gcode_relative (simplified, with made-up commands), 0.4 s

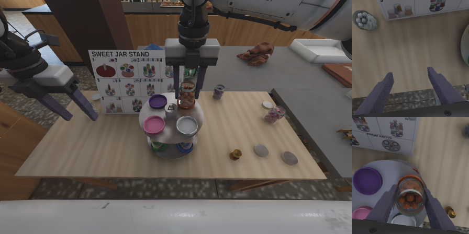R 454 -38 217, 0 0 -100, 0 -100 0, 57. L 381 315 189, 0 0 -100, 0 -100 0, 76. Base. Head 0 53. Camera 144 0 496, 60 0 -80, 0 -100 0

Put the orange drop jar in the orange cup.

T1 G91 G1 X0.2 Y0.1 Z-1.1 A0.0 B0.0 C0.0 S72.0
